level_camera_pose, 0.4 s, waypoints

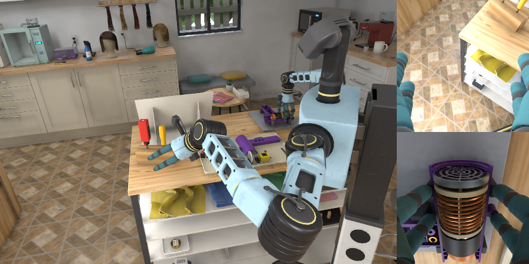R 470 724 1563, -2 100 -1, 19 0 -98, 64, tips 19 -40 131, 19 40 131, -19 41 131, -19 -40 131. L -115 477 778, -55 61 57, 72 0 70, 112, tips 19 66 131, 19 -66 131, -19 -66 131, -19 66 131. Base. Camera 793, -3 46 89, 100 6 0
R617681641498600499519500402064t500500500i500500500m500500500r500500500 L471619445445561557572500570112t500500500i500500500m500500500r500500500 B500500500

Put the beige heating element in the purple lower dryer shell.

R617676640498600500519500402052t500504499i500495499m500495500r500505501
